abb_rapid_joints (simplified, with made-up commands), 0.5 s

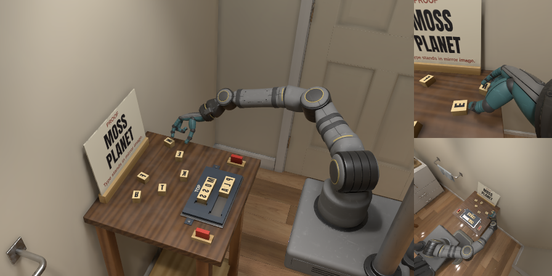R joints 66 82 66 68 -22 32 -8, 627 -165 57, 17 67 -73, 97 -25 -1, 32, tips 13 9 104, 12 69 105, 5 37 62. Torso joints 579. Base. Camera 158 845 1021, 26 -71 -66, -94 -35 1
MoveAbsJ [65.9,81.9,66.3,67.5,-21.6,32.4,-8.0], v10, fine, tool0;
g_MoveTo 31.7;
Set_thumb [13.0,8.8,104.3];
Set_index [12.5,69.3,105.3];
Set_middle [5.3,36.9,62.3];
Set_torso [578.9];
Set_base [0.0,0.0,0.0];

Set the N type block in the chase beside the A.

MoveAbsJ [54.2,89.0,66.7,43.8,-20.3,39.6,-10.9], v200, fine, tool0;
g_MoveTo 32.0;
Set_thumb [13.1,8.3,104.3];
Set_middle [5.3,36.9,61.9];
Set_base [0.0,0.1,0.0];
